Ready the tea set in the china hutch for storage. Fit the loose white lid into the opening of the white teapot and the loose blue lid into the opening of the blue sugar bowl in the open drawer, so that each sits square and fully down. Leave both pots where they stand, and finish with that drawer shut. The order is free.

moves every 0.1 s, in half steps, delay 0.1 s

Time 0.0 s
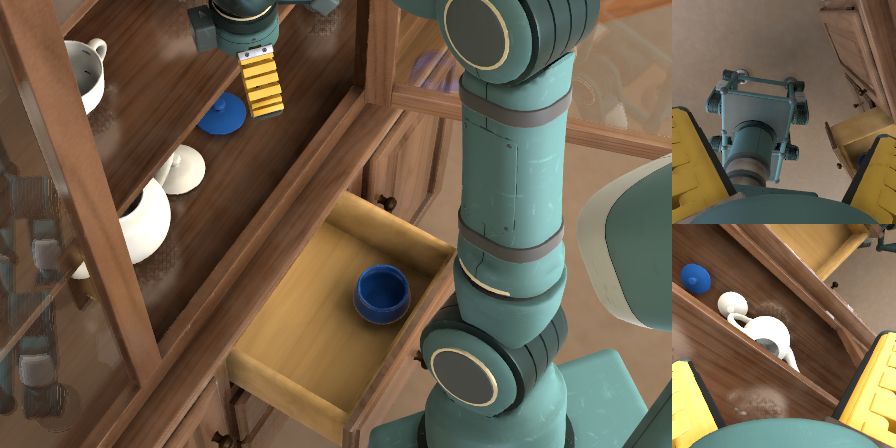C560 R480744441500600500533500406087e536658390 L457766301500600500467500594087e519670269

hold
L500502500
R500498500e504506497 L500508500e500508500
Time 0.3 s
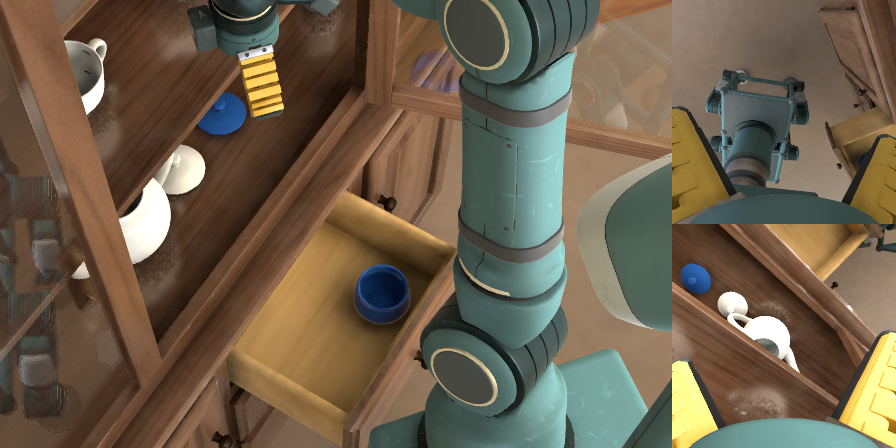C560 R480744441500600500533500406087e536658390 L457766301500600500467500594087e519670269

Re506514496 L500516500e500516500
Re510522493 L500522500e500524500
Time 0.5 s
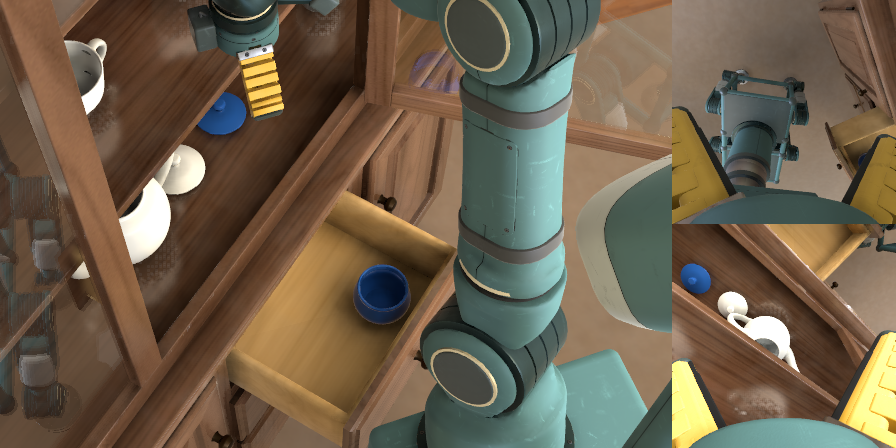C560 R480744441500600500533500406087e536659390 L457767301500600500467500594087e519670269

Re510526493 L500528500e500528500
Re511532492 L500532500e500534500
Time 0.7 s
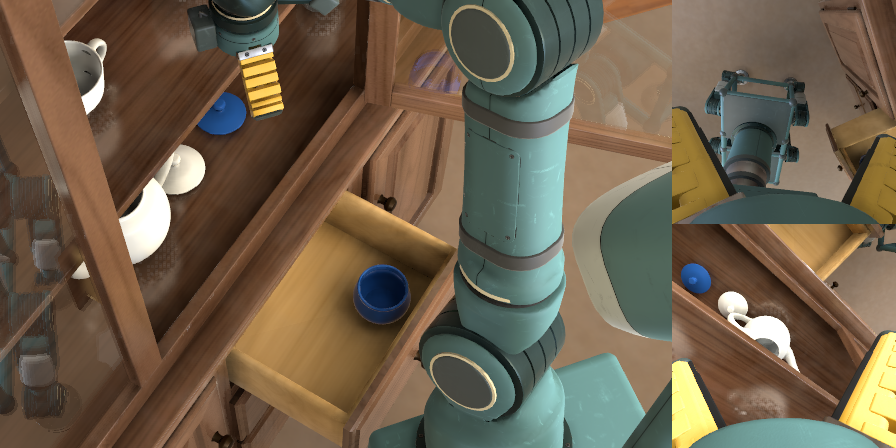C560 R480744441500600500533500406087e538662389 L457770301500600500467500594087e519674269

Re511536492 L500536500e500538500
Re511538492 L500540500e500540500
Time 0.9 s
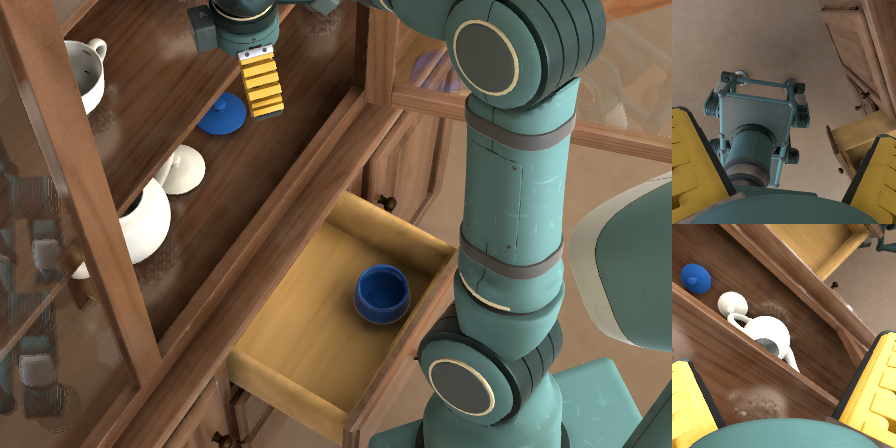C560 R480744441500600500533500406087e538664389 L457773301500600500467500594087e519676269

Re511538492 L500540500e500540500
Re510540493 L500540500e500540500
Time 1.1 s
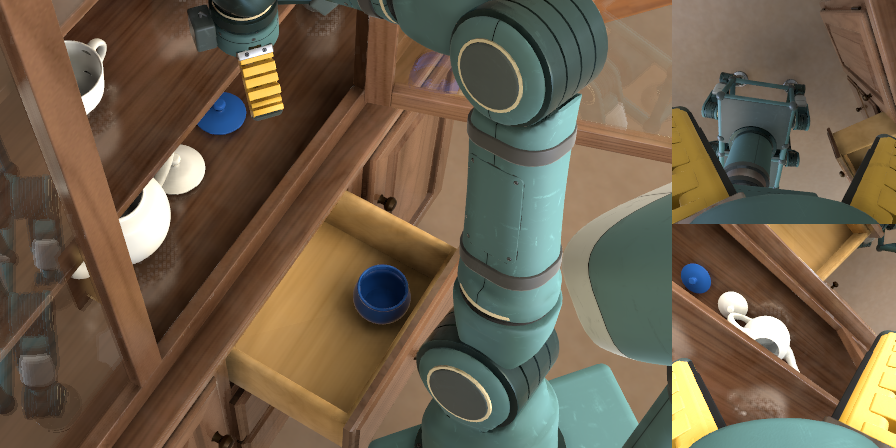C560 R480744441500600500533500406087e539668388 L457778301500600500467500594087e519681269

Re509540495 L500540500e500540500
Re507536494 L500536500e500538500
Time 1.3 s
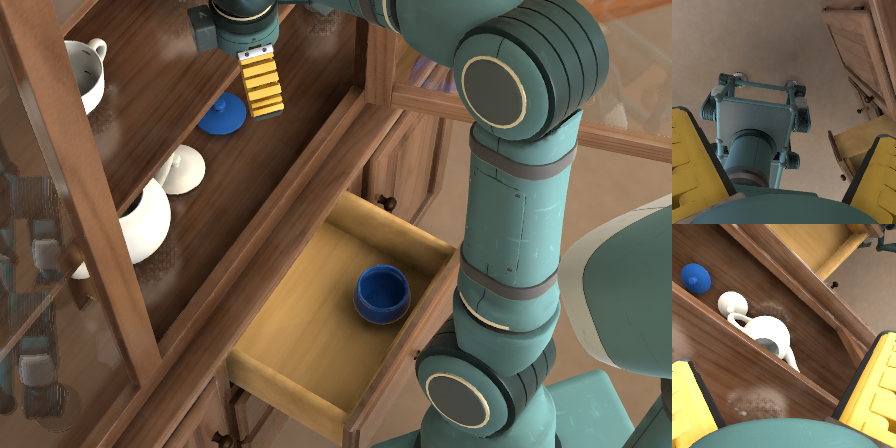C560 R480744441500600500533500406087e541674387 L457783301500600500467500594087e519687269

Re504530495 L500530500e501530498
R500502500e504526497 L500526500e500526500
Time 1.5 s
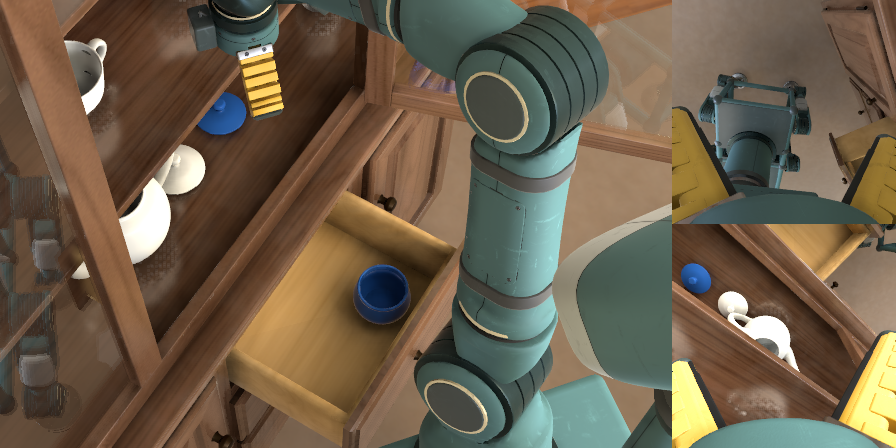C560 R480744441500600500533500406087e541678386 L457787301500600500467500594087e519691269

Re503518499 L500518500e500518500
L500510500e500510500
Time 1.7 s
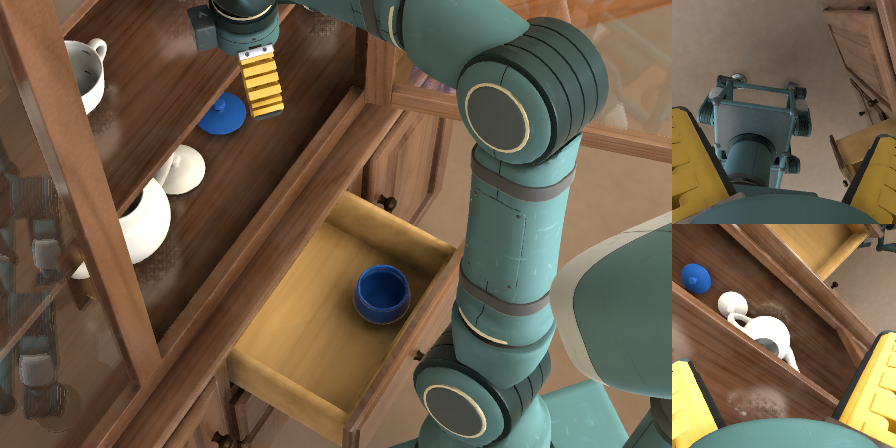C560 R480744441500600500533500406087e542679386 L457788301500600500467500594087e519692269

hold
hold
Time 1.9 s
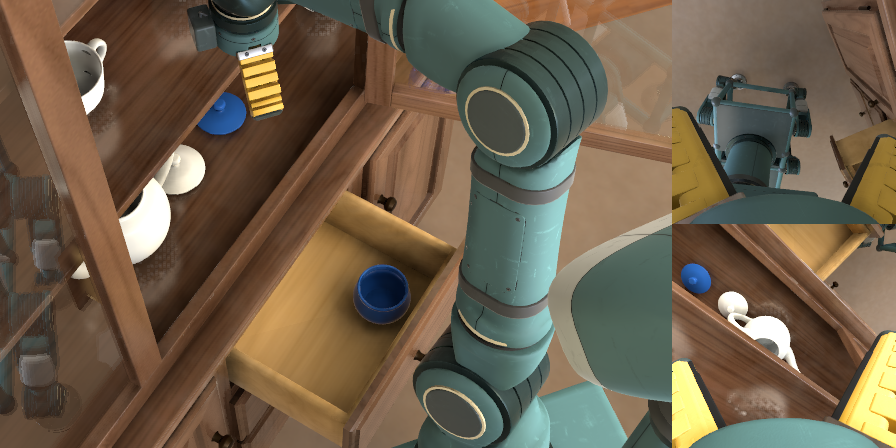C560 R480744441500600500533500406087e542680386 L457789301500600500467500594087e519693269

hold
R517526497500520496497
R536550495499542488492
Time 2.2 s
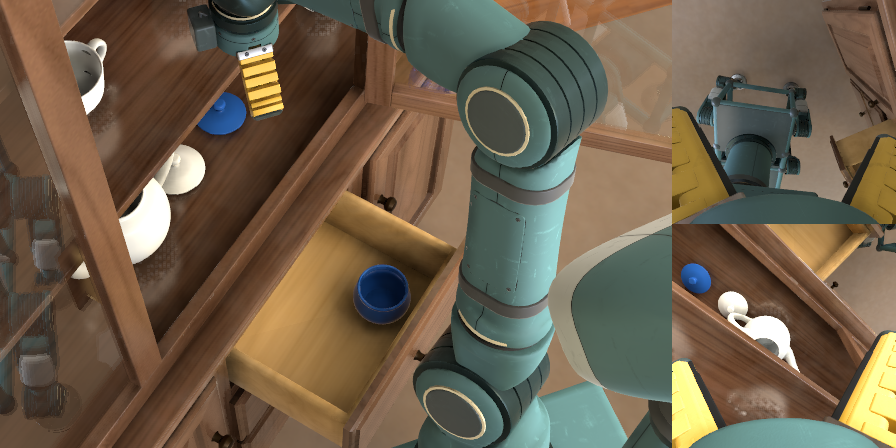C560 R480744441500600500533500406087e542680386 L457789301500600500467500594087e519693269

R551572491500560482500
R559584488500568480487
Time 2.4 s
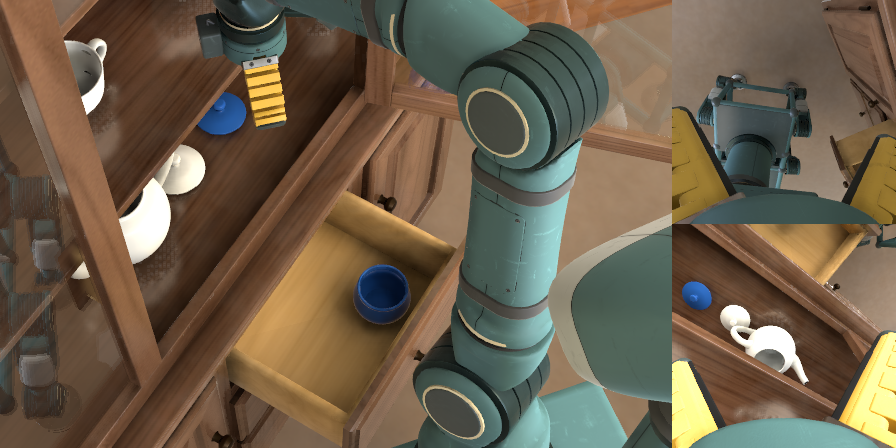C560 R483749441504600499519499402087e542680386 L457789301500600500467500594087e519693269

R560590484499574479500
R555584482496576480494
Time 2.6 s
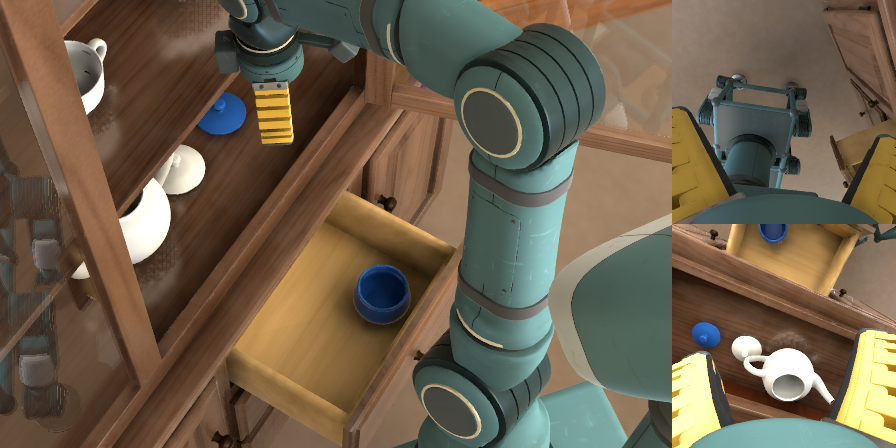C560 R489758439511599498494498400075e541680385 L457789301500600500467500594087e519693269

R546582473492576479500
R532574464489574481494
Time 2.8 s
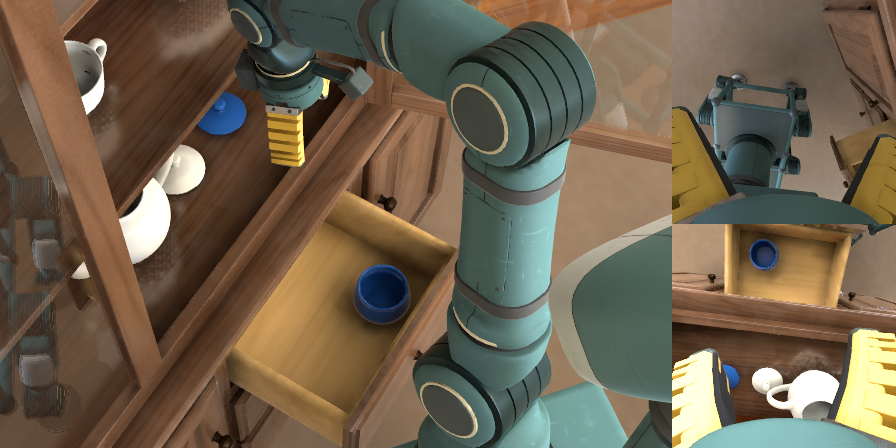C560 R495767437517598492466498406070e539680387 L457789301500600500467500594087e519693269

R526572459488574483500
R521568459487572485494
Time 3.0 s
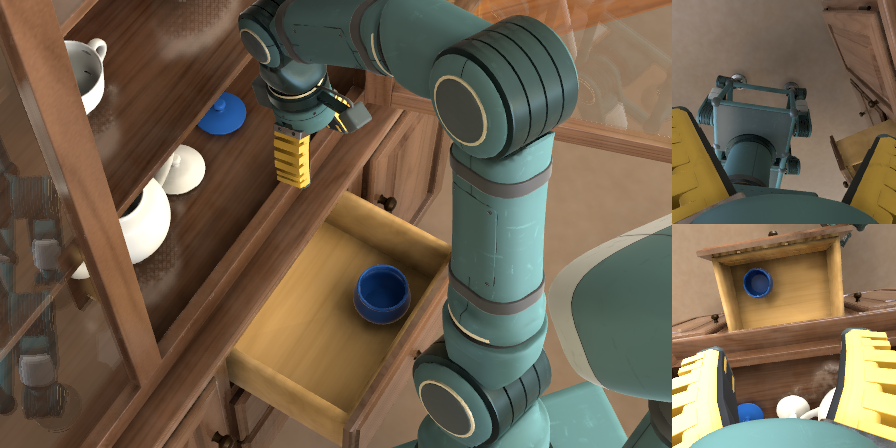C560 R499775434520596483442498419065e536681389 L457789301500600500467500594087e519693269

R512566459486572487500
R497560463485570491494
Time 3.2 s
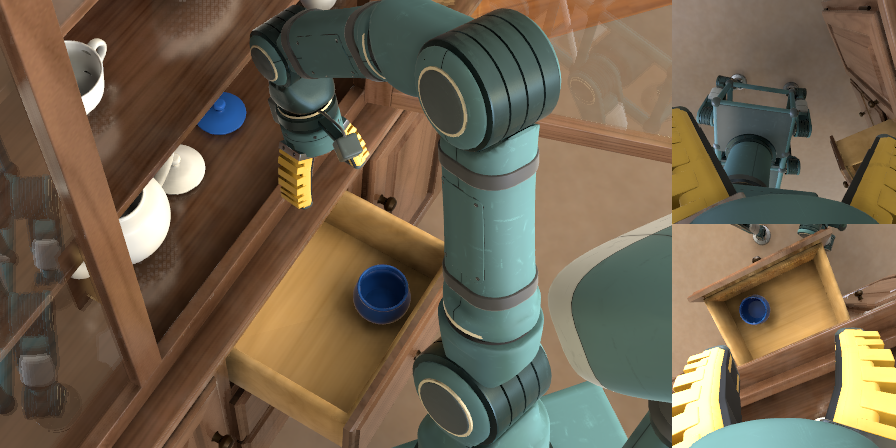C560 R502783429520594473422499437060e533682392 L457789301500600500467500594087e519693269

R483556466481570493500
R474552470479570497494
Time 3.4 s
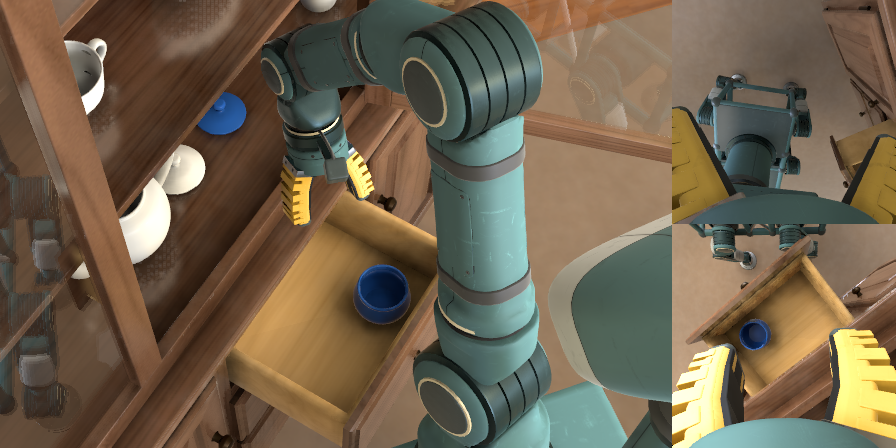C560 R502789425515592464409499459056e529684395 L457789301500600500467500594087e519693269

R468548474481568498500
R466548478483568499494
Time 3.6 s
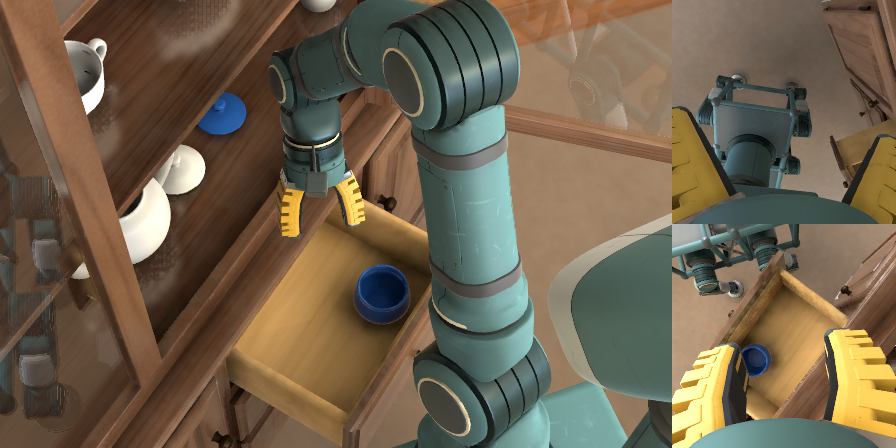C560 R499795422506589454401499483051e526687400 L457789301500600500467500594087e519693269

R459542489483566503500
R451540501484566506494
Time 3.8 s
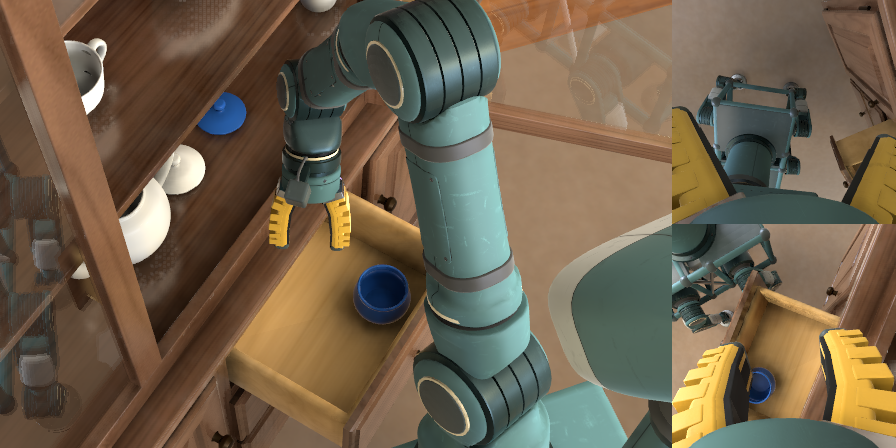C560 R494801419491585447401499515046e521690405 L457789301500600500467500594087e519693269

R448536513485564508500
R444534520484564510495
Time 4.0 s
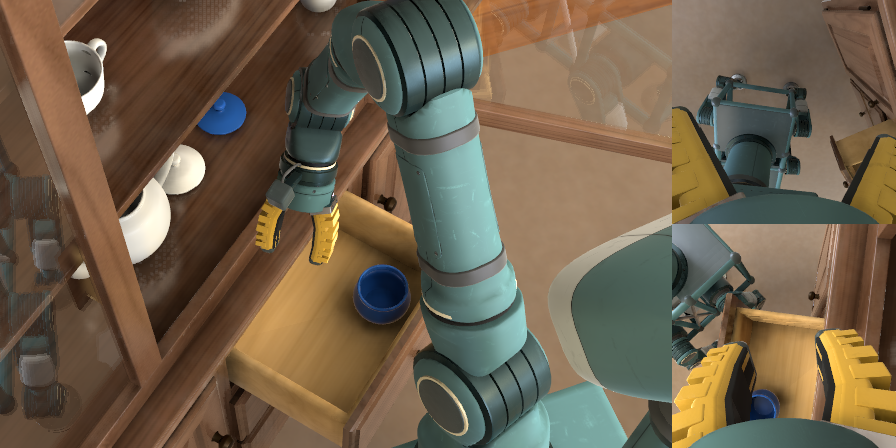C560 R490804419481582446405499533042e520692407 L457789301500600500467500594087e519693269

R442530524486564511500e487530536
R444530529488564512500
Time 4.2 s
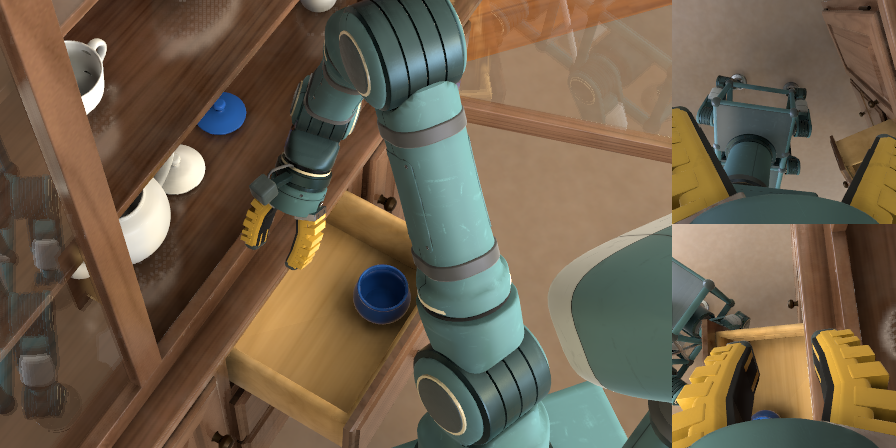C560 R483809422462577449419499558039e516697413 L457789301500600500467500594087e519693269

R448526540489564515500
R453522553491562515500
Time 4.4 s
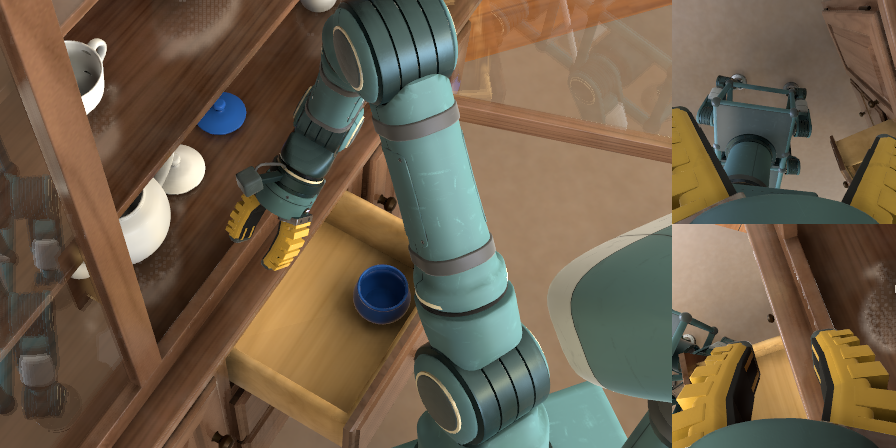C560 R478811424451574454431499572039e516698415 L457789301500600500467500594087e519693269

R457520564495560515500
R460518572497560516497
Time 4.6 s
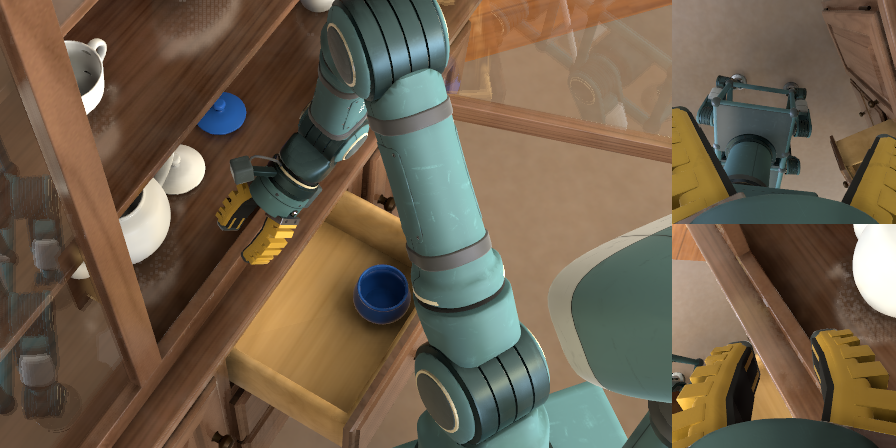C560 R472815431435568466454500589038e514703420 L457789301500600500467500594087e520693269

R463516573496558518500
R465516574496558518500
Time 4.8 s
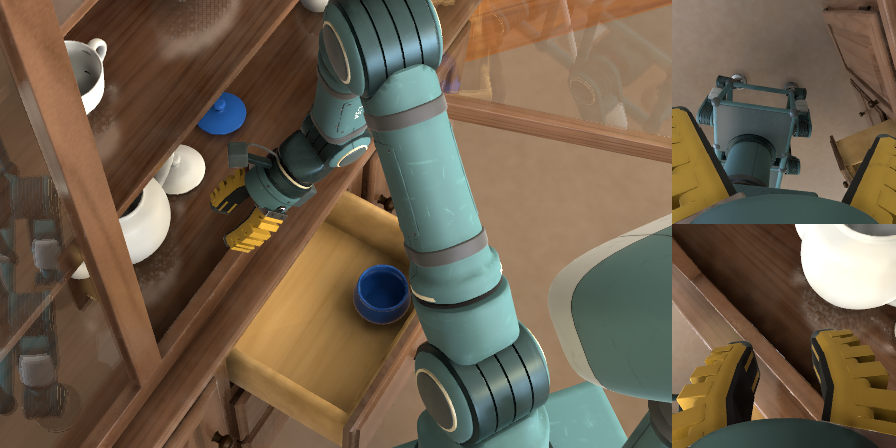C560 R469816437428565477469499595038e514705421 L457789301500600500467500594087e520693269

R472518579499560517500
R481518584503560517500
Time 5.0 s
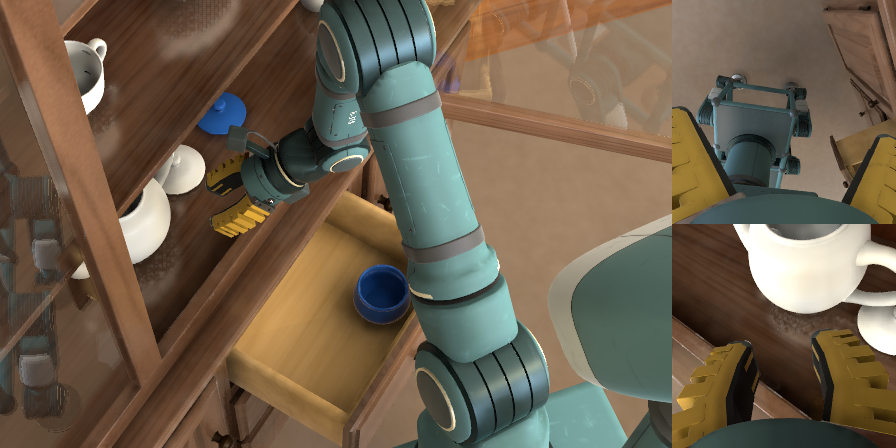C560 R465819446420559496495500600037e512710425 L457789301500600500467500594087e520693269

R491518591506558516500
R496518589507554514500
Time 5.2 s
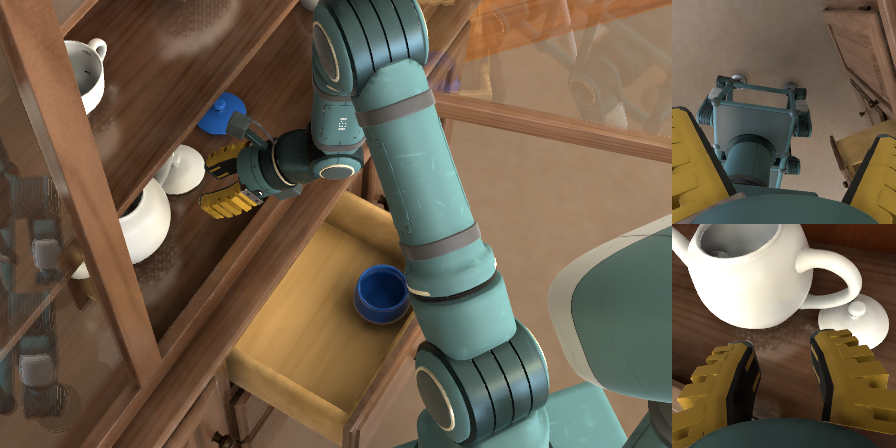C560 R464820453418556510512500599037e511712427 L457789301500600500467500594087e519693269

R499514577505546513500
R500510557504534511500
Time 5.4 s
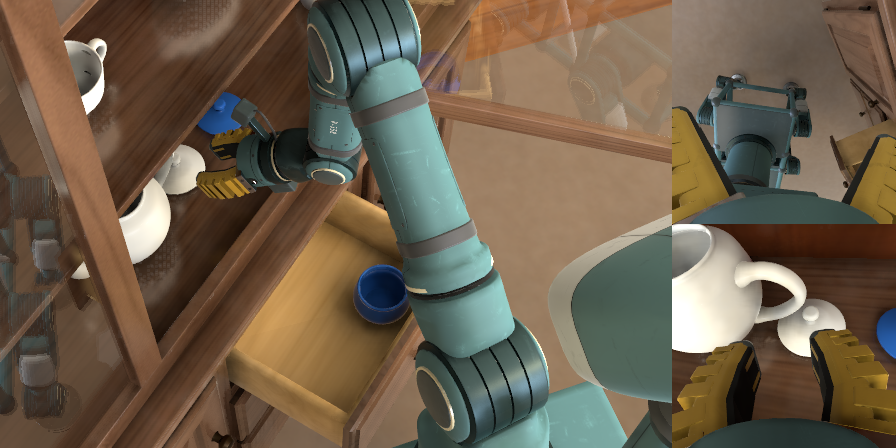C560 R463823463419552527531500595037e510716429 L457789301500600500467500594087e520693269

R500504533504520506500
hold
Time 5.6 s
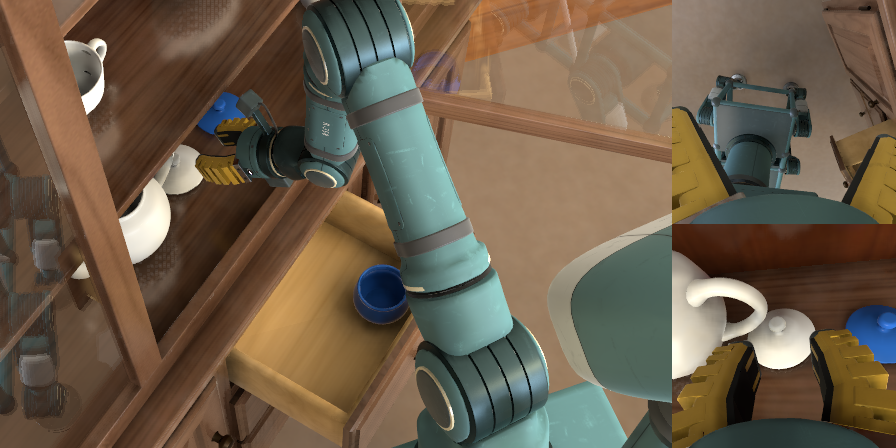C560 R464824469421548538543501590037e509718431 L457789301500600500467500594087e520693269

hold
hold
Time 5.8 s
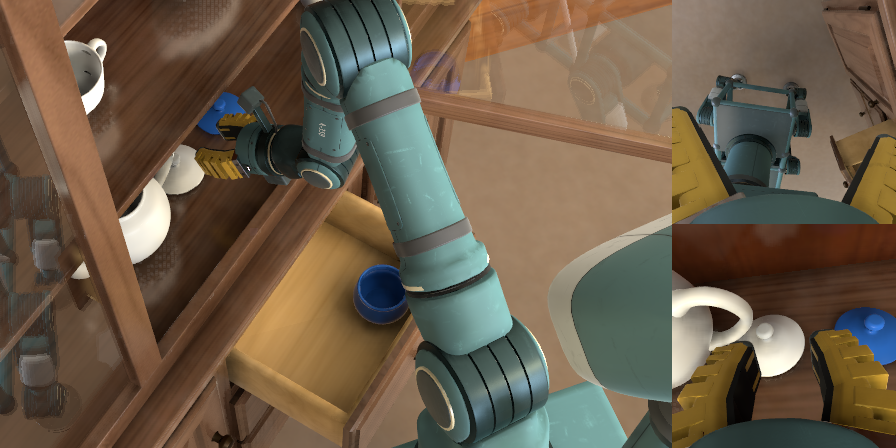C560 R463824471422547541546500589037e508719431 L457789301500600500467500594087e519693269

hold
R482510520497498496491
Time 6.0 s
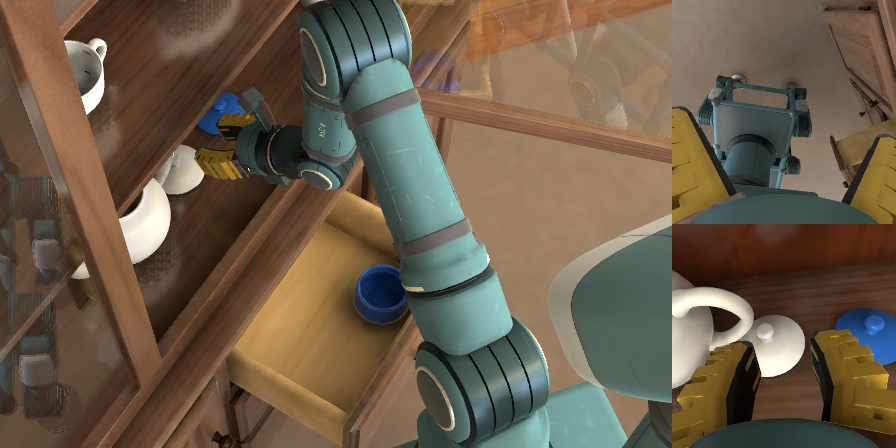C560 R463824471422547541546500589037e508719431 L457789301500600500467500594087e519693269

R464522543497498492480
R453530558496498489500
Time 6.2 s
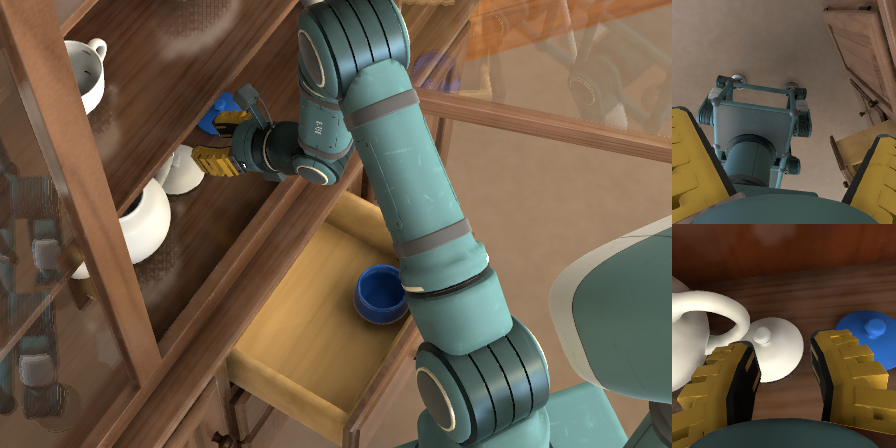C560 R460826475423550540546500589030e507721432 L457789301500600500467500594087e519693269

R452532559494498489484
R459532545495498491500
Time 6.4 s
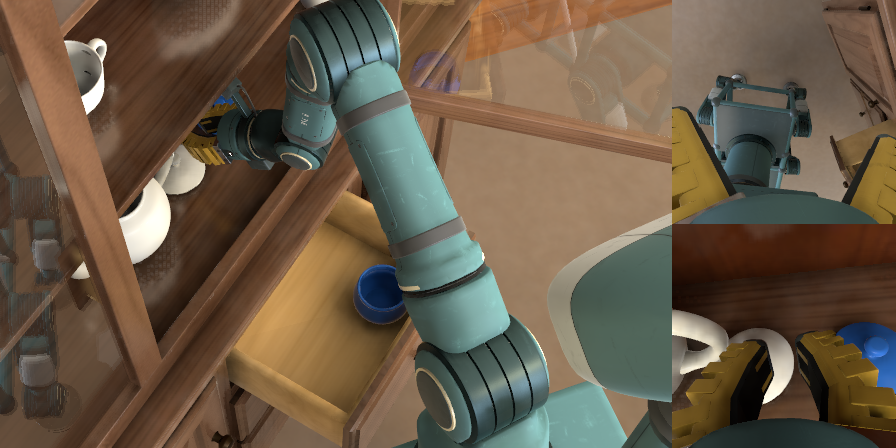C560 R456829480424552538545500589016e506723433 L457789301500600500467500594087e519693269

R469536528
R481536511499500497500
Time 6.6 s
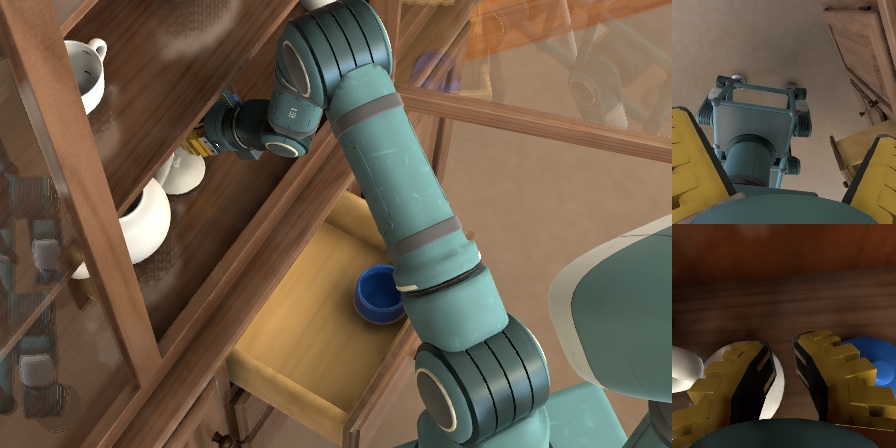C560 R452832484425555537544500590015e504727434 L457789301500600500467500594087e520693269

R490530502e495526511
R506516496
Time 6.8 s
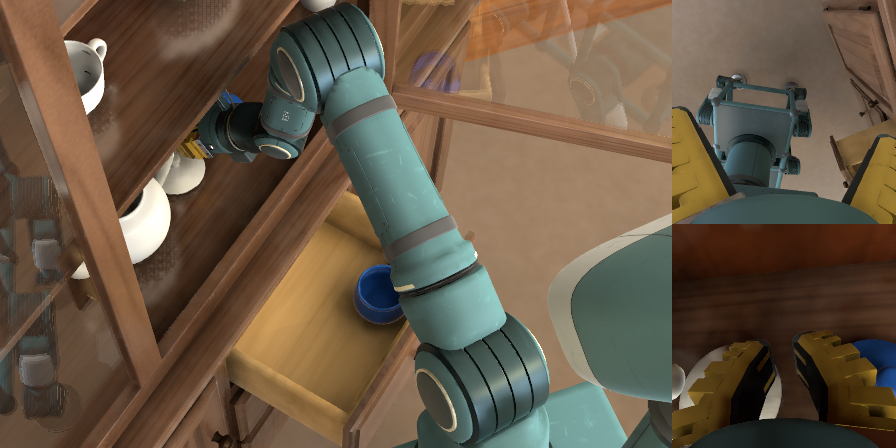C560 R450837485426556537544500590015e502732436 L457789301500600500467500594087e519693269

R521506492
R528506491
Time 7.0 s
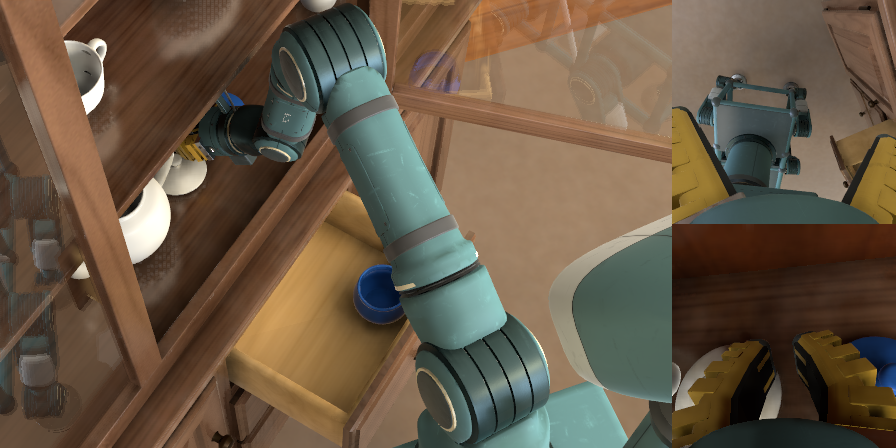C560 R451837485425555537544500590016e502733436 L457789301500600500467500594087e519693269

R530506492
R530504492
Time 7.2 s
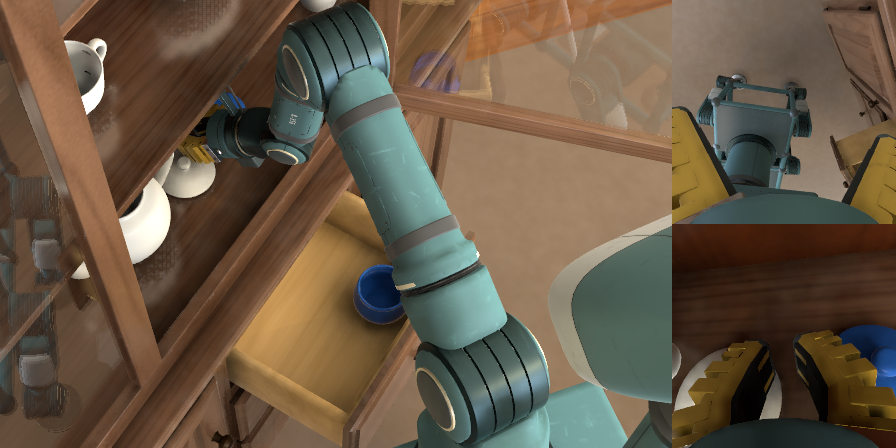C560 R454837484425555537544500590016e503732437 L457789301500600500467500594087e519693269

R530500492501500498506
R521480492
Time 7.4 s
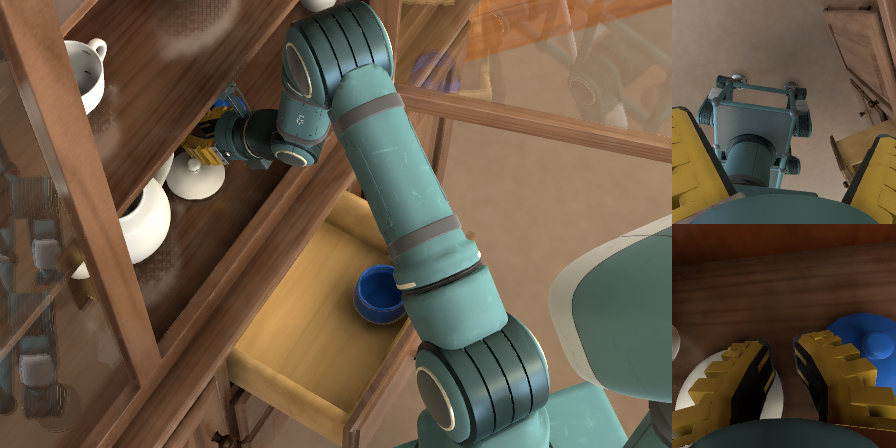C560 R457837483425556537544500590016e504731437 L457789301500600500467500594087e519693269

R510458489502500501514
R494460471502500505500
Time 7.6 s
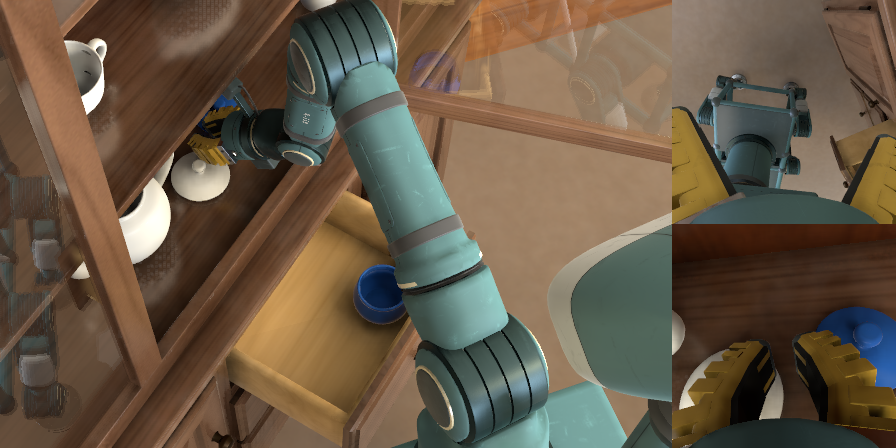C560 R458834482426556537545500590023e505729436 L457789301500600500467500594087e519693269

R484478453504500511505
R481494447506500511500
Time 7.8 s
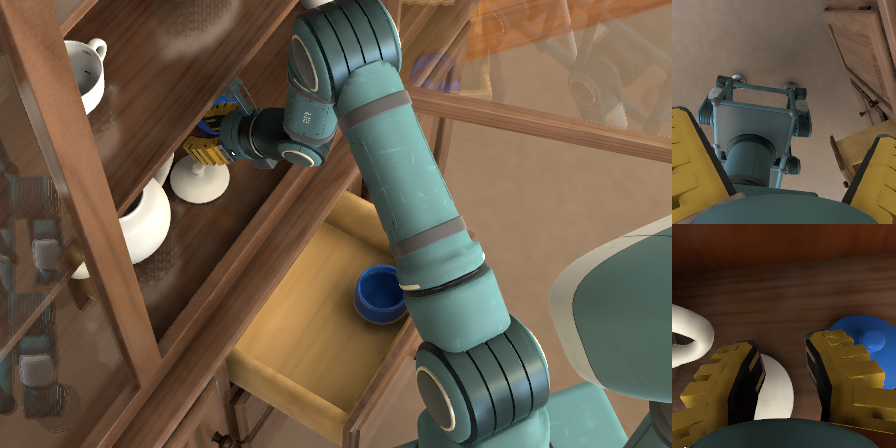C560 R458830478424553538545500590036e506725434 L457789301500600500467500594087e519693269

R482498449506500511500
R488498468
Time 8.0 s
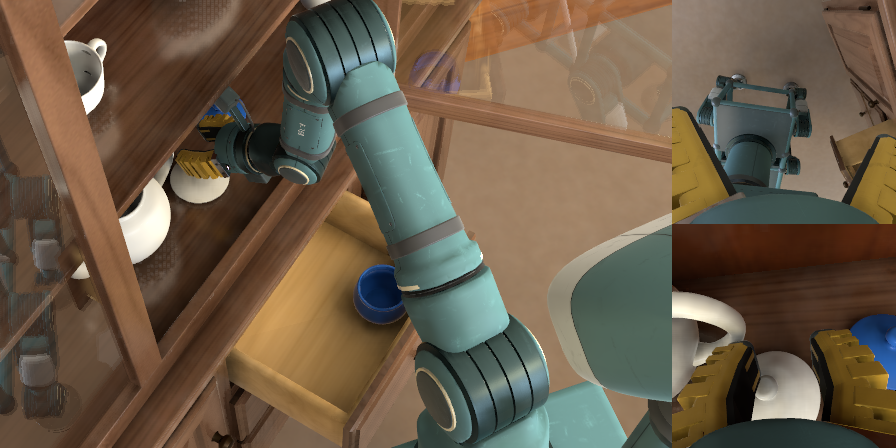C560 R456830473422549539545500589037e505725433 L457789301500600500467500594087e519693269

hold
R497500501502498501500
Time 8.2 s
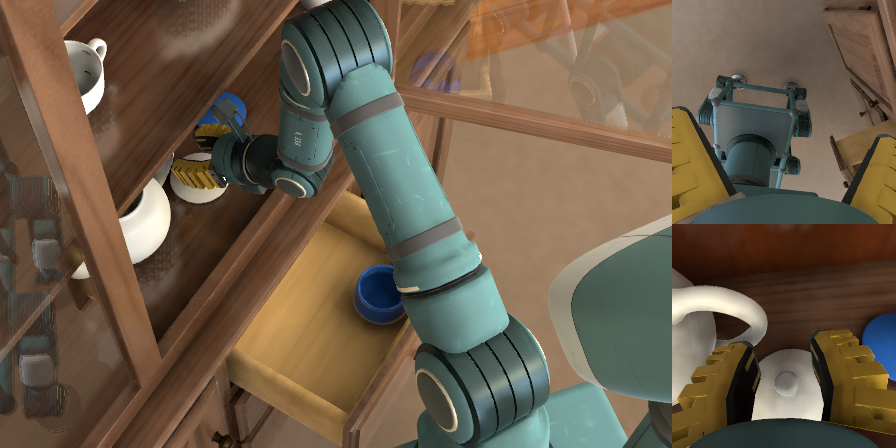C560 R455830470421547539545500589037e503725433 L457789301500600500467500594087e519693269

hold
R500500500500500500500
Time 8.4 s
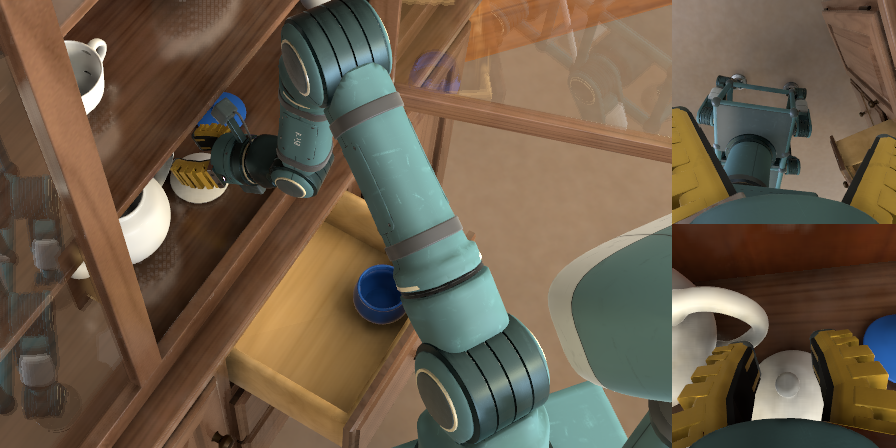C560 R455830470421547539544500590037e503725433 L457789301500600500467500594087e519693269

hold
R501510498498500495500
R500522496495500491500
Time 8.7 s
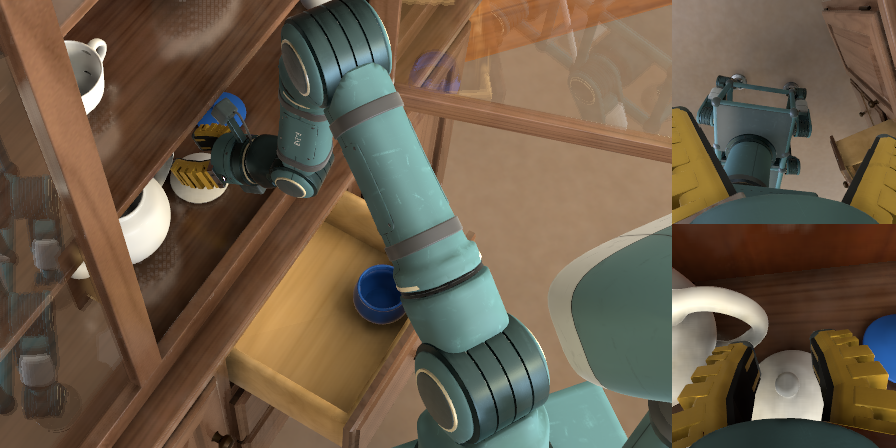C560 R455830470421547539544500590037e503725433 L457789301500600500467500594087e519693269

R500526496495500491500
R502522496496500494500
